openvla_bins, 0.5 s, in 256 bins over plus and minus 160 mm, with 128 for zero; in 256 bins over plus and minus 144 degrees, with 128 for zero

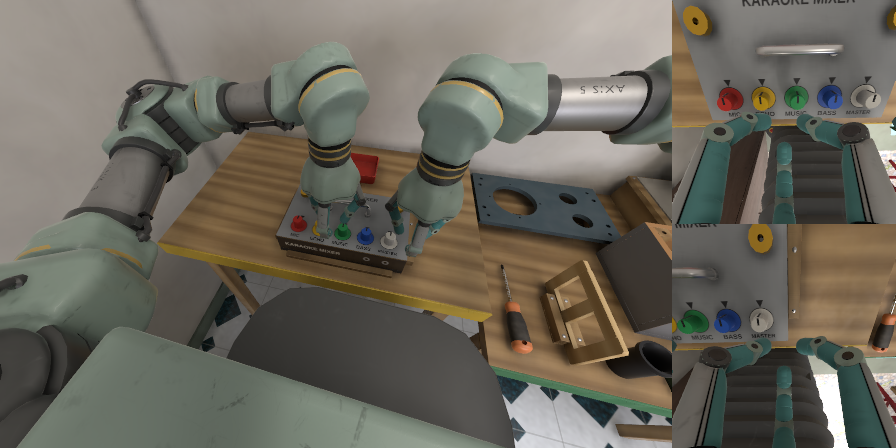R 138 22 445, 0 62 79, 71 55 -44, 33, tips 0 -25 147, 21 12 147, -21 12 147. L -9 -7 469, 0 61 79, 96 -21 16, 34, tips 0 25 146, 22 -12 147, -22 -12 147. Base. Camera 488, -1 -62 -79

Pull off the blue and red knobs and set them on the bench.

122 126 130 128 128 128 60 128 128 128 128 128 128 128 128 128 122 126 131 128 128 128 61 128 128 128 128 128 128 128 128 128 145 183 129
